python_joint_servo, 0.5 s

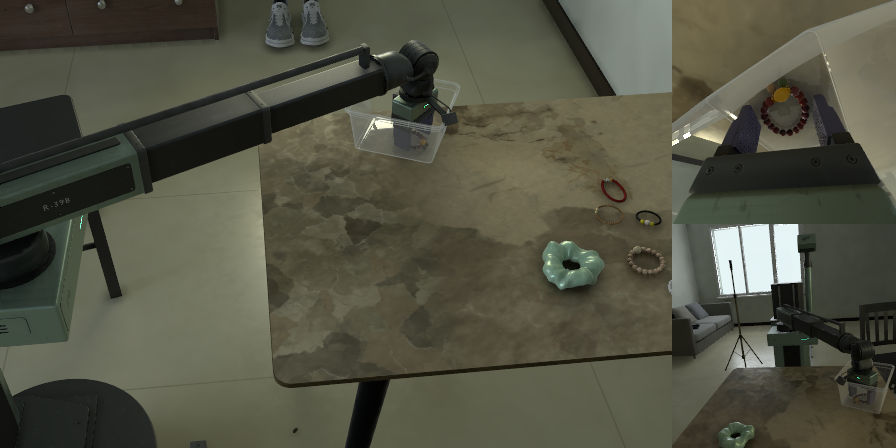R joints -25 222 238 0 -90 71, 825 369 22, 0 0 -100, -71 -71 0, 66. Torso joints 485. Base. Camera 501 -1145 1144, 8 74 -67, 99 -11 0
arm.servo_j([-0.444, 0.222, 0.238, 0.000, -1.574, 1.231])
arm.gripper.move(0.066)
torso.move(0.485)
base.move(0.000, 0.000, 0.000)

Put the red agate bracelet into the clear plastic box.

torso.move(0.511)
